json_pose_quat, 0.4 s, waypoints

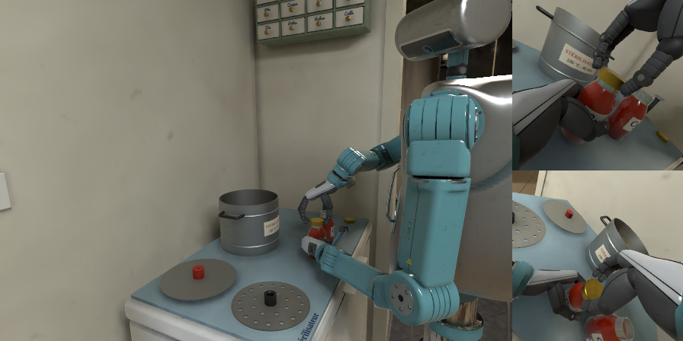R 393 -49 141, 0 1 -100, 96 28 1, 50, tips 15 14 124, 24 79 125, 6 79 125. L 391 -81 56, 10 -96 -28, -99 -10 0, 21, tips 16 -30 122, 21 -68 123, 5 -63 124. Base. Camera -12 837 504, 57 -80 -19, -81 -58 -4
{"right": {"position": [0.393, -0.049, 0.141], "rotation": [0.000, -0.602, -0.799, -0.004], "gripper": 0.050, "thumb": [0.015, 0.014, 0.124], "index": [0.024, 0.079, 0.125], "middle": [0.006, 0.079, 0.125]}, "left": {"position": [0.391, -0.081, 0.056], "rotation": [0.402, 0.592, -0.536, 0.447], "gripper": 0.021, "thumb": [0.016, -0.030, 0.122], "index": [0.021, -0.068, 0.123], "middle": [0.005, -0.063, 0.124]}, "base": [0.000, 0.000, 0.000]}

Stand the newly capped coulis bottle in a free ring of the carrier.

{"right": {"position": [0.392, -0.049, 0.140], "rotation": [0.000, -0.286, -0.958, -0.002], "middle": [0.006, 0.078, 0.125]}, "left": {"position": [0.391, -0.082, 0.056], "rotation": [0.401, 0.593, -0.537, 0.446], "gripper": 0.006, "thumb": [0.018, -0.051, 0.115], "index": [0.021, -0.056, 0.121], "middle": [0.004, -0.056, 0.120]}}
